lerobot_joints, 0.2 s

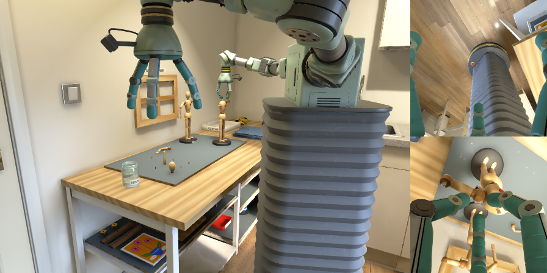R joints 84 82 -68 59 -146 129 46, 364 -710 314, 0 0 -100, 44 90 0, 27, tips 0 -21 146, 18 11 147, -19 11 146. L joints 121 67 -105 88 -126 131 -52, 455 472 407, 0 1 -100, 91 -42 -1, 142, tips 0 82 147, 71 -41 147, -71 -41 147. Torso joints 485. Base. Camera 310 989 475, 10 -96 -24, -99 -11 0
{"right_j1.pos": 83.8, "right_j2.pos": 81.6, "right_j3.pos": -68.0, "right_j4.pos": 59.5, "right_j5.pos": -145.8, "right_j6.pos": 129.4, "right_j7.pos": 46.3, "right_grip.pos": 19, "right_thumb_x.pos": 0.0, "right_thumb_y.pos": -21.4, "right_thumb_z.pos": 146.0, "right_index_x.pos": 17.8, "right_index_y.pos": 10.6, "right_index_z.pos": 146.5, "right_middle_x.pos": -18.8, "right_middle_y.pos": 11.1, "right_middle_z.pos": 146.2, "left_j1.pos": 121.1, "left_j2.pos": 66.8, "left_j3.pos": -105.2, "left_j4.pos": 88.1, "left_j5.pos": -126.4, "left_j6.pos": 131.1, "left_j7.pos": -51.7, "left_grip.pos": 100, "left_thumb_x.pos": 0.0, "left_thumb_y.pos": 82.0, "left_thumb_z.pos": 146.6, "left_index_x.pos": 71.1, "left_index_y.pos": -41.0, "left_index_z.pos": 146.5, "left_middle_x.pos": -71.1, "left_middle_y.pos": -41.0, "left_middle_z.pos": 146.5, "t1.pos": 485.4, "forward.pos": 0.0, "left.pos": 0.0, "turn_left.pos": 0.0}

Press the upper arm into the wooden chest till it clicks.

{"right_j1.pos": 83.5, "right_j2.pos": 81.6, "right_j3.pos": -68.0, "right_j4.pos": 59.4, "right_j5.pos": -145.5, "right_j6.pos": 129.1, "right_j7.pos": 46.4, "right_grip.pos": 13, "right_thumb_x.pos": 0.0, "right_thumb_y.pos": -18.4, "right_thumb_z.pos": 146.1, "right_index_x.pos": 13.8, "right_index_y.pos": 7.5, "right_index_z.pos": 146.5, "right_middle_x.pos": -16.5, "right_middle_y.pos": 9.5, "right_middle_z.pos": 146.2, "left_j1.pos": 121.1, "left_j2.pos": 66.8, "left_j3.pos": -105.2, "left_j4.pos": 88.1, "left_j5.pos": -126.4, "left_j6.pos": 131.1, "left_j7.pos": -51.7, "left_grip.pos": 100, "left_thumb_x.pos": 0.0, "left_thumb_y.pos": 82.0, "left_thumb_z.pos": 146.6, "left_index_x.pos": 71.1, "left_index_y.pos": -41.0, "left_index_z.pos": 146.5, "left_middle_x.pos": -71.1, "left_middle_y.pos": -41.0, "left_middle_z.pos": 146.5, "t1.pos": 485.4, "forward.pos": 0.0, "left.pos": -0.2, "turn_left.pos": 0.0}
